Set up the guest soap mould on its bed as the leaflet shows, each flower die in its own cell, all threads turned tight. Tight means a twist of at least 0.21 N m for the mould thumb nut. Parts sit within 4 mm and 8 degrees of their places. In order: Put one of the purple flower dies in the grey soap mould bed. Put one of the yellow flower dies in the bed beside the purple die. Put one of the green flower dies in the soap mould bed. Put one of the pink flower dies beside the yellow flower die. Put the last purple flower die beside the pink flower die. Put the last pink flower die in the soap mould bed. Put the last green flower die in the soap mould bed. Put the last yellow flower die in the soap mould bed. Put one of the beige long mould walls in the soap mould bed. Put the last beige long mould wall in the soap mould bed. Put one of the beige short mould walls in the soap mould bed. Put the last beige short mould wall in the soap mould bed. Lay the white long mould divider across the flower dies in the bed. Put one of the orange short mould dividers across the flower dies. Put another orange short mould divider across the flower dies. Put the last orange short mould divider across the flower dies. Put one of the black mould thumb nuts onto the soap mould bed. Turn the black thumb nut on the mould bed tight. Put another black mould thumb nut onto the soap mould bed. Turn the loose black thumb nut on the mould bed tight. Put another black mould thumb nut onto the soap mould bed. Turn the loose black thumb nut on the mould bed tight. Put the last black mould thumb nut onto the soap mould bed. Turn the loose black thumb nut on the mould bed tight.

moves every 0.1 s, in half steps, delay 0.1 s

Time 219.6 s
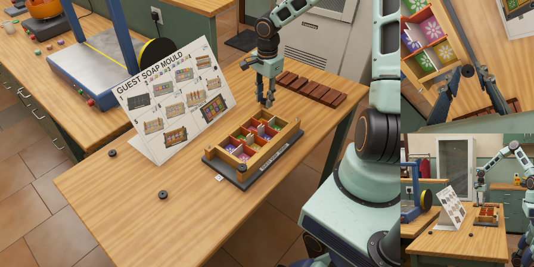C545 R539668457501600500436501576038e590545411

R500500500501382502500e543528521
R500500500500398500486
R500500500500484500500
R499502498500570500500
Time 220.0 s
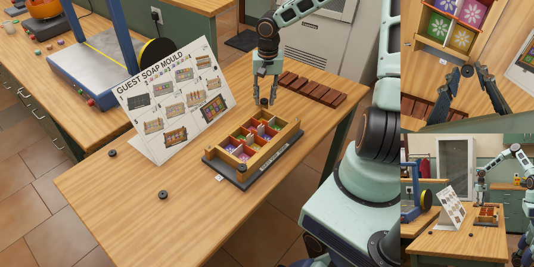C545 R539667457501600500400501503037e598550415

R500500500500610500500
R500500500500620500500
R499500498500618500500e464480483
R501500497500618500500
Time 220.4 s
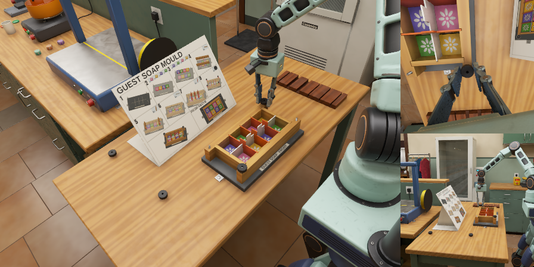C545 R539668457500600500424500565029e591545411

R501502497500618500500
R501502497499618498500
R501502497499620498500
R501502497499616498500
